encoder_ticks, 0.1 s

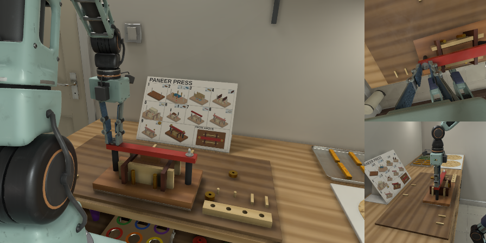R joints -13 15 2 115 -1 51 16, 430 112 159, 0 0 -100, 0 -100 0, 23. Torso joints 360. Base. Camera -159 -254 466, 91 23 -35, 26 -97 3
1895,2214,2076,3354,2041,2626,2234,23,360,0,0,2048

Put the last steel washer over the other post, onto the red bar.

1895,2213,2076,3354,2041,2626,2234,33,360,0,0,2048
